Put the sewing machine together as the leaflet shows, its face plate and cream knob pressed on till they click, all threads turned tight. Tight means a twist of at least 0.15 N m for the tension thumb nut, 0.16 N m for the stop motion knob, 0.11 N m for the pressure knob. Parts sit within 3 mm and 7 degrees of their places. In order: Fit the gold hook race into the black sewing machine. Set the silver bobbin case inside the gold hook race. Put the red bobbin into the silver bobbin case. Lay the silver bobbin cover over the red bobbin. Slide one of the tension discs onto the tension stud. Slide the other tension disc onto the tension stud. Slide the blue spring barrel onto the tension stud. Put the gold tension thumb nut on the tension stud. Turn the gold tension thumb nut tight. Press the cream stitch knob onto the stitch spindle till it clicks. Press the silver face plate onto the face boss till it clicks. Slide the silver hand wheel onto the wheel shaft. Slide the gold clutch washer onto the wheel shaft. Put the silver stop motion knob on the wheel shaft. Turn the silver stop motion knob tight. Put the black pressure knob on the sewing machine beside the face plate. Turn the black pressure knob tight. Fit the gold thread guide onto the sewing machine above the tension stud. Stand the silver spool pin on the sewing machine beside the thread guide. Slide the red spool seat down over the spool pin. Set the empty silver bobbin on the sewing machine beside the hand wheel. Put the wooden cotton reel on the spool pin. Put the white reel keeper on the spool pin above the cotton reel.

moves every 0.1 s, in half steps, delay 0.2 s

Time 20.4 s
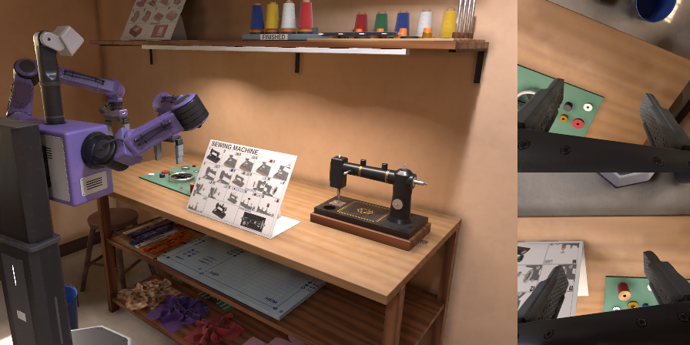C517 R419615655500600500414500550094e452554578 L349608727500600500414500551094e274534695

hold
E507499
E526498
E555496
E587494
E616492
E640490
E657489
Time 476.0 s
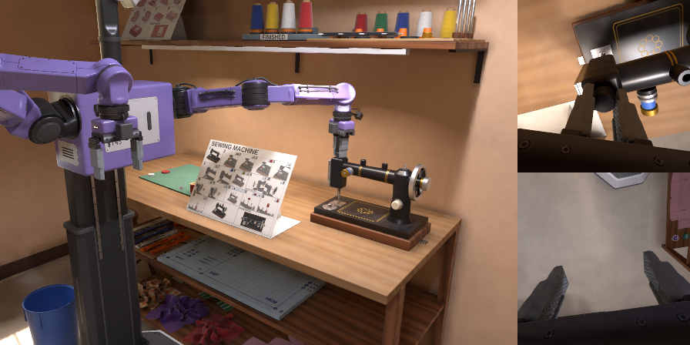C517 R420579496500600500564500577094e338519476 L580603632500600500540500408026e502544601

hold
L498500499500500500510
L498500499500496500500
L500500500500478500500
L500500500500454500500e500502500
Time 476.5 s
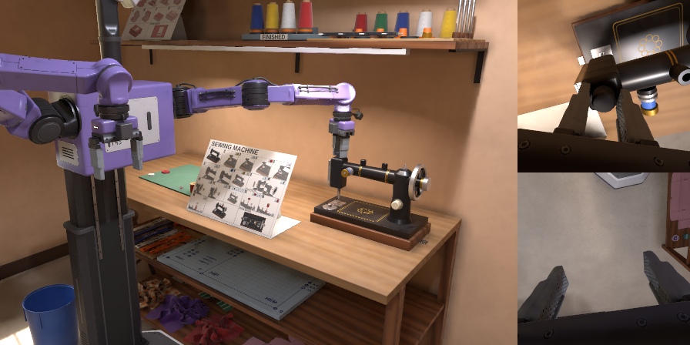C517 R420579496500600500564500577094e338519476 L580603632500600500540500409036e502544601

L502500501500418500500
L500500500500390500500
L500500500500370500500e499492502
L500500500500362500500
L500498500500360500500e500494503
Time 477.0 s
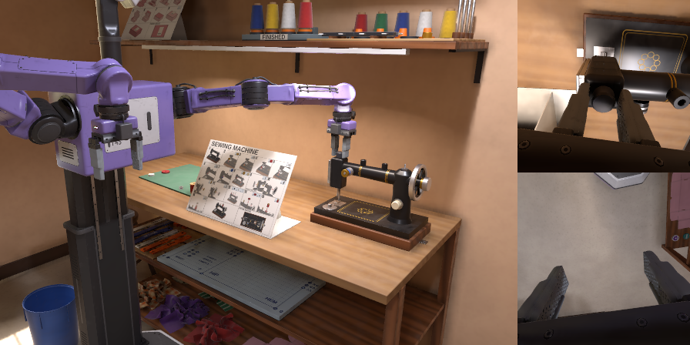C517 R420579496500600500564500577094e338519476 L580604632500600500580500440036e502543601

L500498500500358500500
L500500500499358502500e499494504
L499500502499358502500
L500500500500358500500e500494503
L500500500500358500500
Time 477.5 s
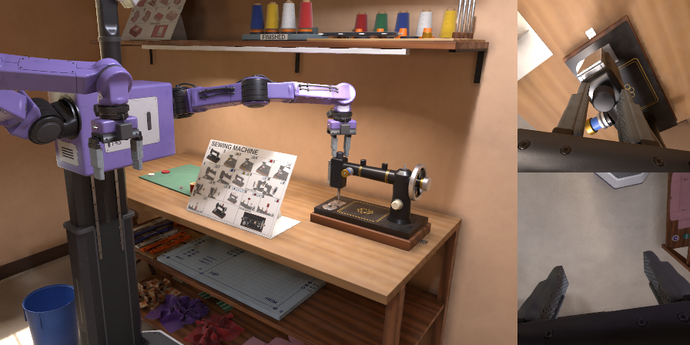C517 R420579496500600500564500577094e338519476 L580603632500600500595500530036e502542602

L500500500500358500500e499494502
L500500500500358500500
L500500500500356500500e500500500
L500500500500356500500
L500500500500356500500
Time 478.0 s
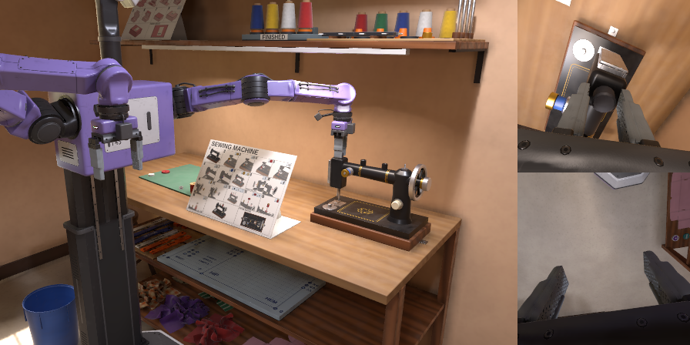C517 R420579496500600500564500577094e338519476 L580603632500600500530500595036e502541603

L498500499500358500500e500498500
L498498499500358500500
L500498500500358500500
L500498500500358500500e500496503
L500500500500358500500
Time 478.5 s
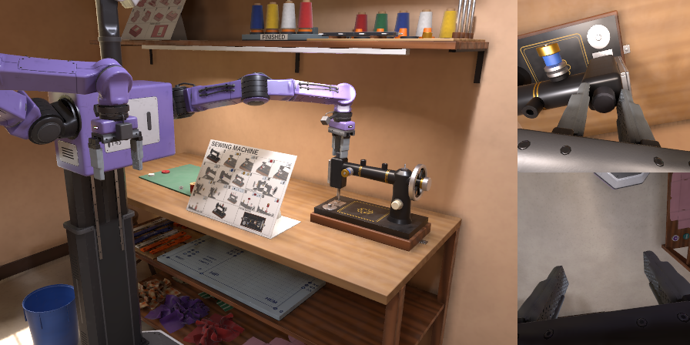C517 R420579496500600500564500577094e338519476 L580603632500600500432500573036e502540603

L500500500500358500500
L500500500500360500500e499496502
L500500500500378500500
L500500500500402500500
L500500500500438500500
